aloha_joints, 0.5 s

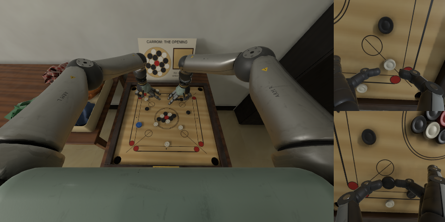R joints 92 8 -124 61 -59 17 50, 635 -103 37, 0 1 -100, -13 99 1, 24, tips 0 -24 129, 23 89 140, 0 18 130, -23 88 140. L joints 85 9 -116 46 -66 14 40, 668 158 26, 0 0 -100, 1 100 0, 37, tips 0 28 129, 23 -102 129, 0 -26 131, -23 -103 129. Torso joints 715. Base. Head 0 57. Camera 127 0 678, 54 0 -84, 0 -100 0
[1.487, 0.163, -2.031, 0.800, -1.159, 0.252, 0.697, 0.29, 0.000, 0.028, 0.129, 0.023, -0.102, 0.129, 0.000, -0.026, 0.131, -0.023, -0.103, 0.129, 1.598, 0.141, -2.169, 1.066, -1.038, 0.298, 0.869, 0.19, 0.000, -0.024, 0.129, 0.023, 0.089, 0.140, 0.000, 0.018, 0.130, -0.023, 0.088, 0.140, 0.715, 0.000, 0.000, 0.000, 0.000, 0.995]

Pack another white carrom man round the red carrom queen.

[1.486, 0.167, -2.029, 0.805, -1.156, 0.246, 0.701, 0.29, 0.000, 0.029, 0.129, 0.023, -0.102, 0.129, 0.000, -0.026, 0.130, -0.023, -0.103, 0.129, 1.658, 0.270, -2.102, 1.596, -1.022, 0.102, 0.826, 0.07, 0.000, -0.017, 0.126, 0.023, 0.083, 0.143, 0.000, 0.011, 0.128, -0.023, 0.081, 0.144, 0.715, 0.000, 0.000, 0.000, 0.001, 0.995]
